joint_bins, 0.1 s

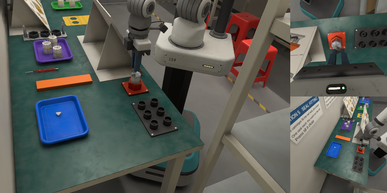R joints 28 14 137 0 29 26, 369 -164 107, 0 0 -100, 80 59 0, 14. Torso joints 488. Camera 1114 -19 579, -77 -10 -62, -20 97 10

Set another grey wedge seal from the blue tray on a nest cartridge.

128 133 128 128 123 130 26 128
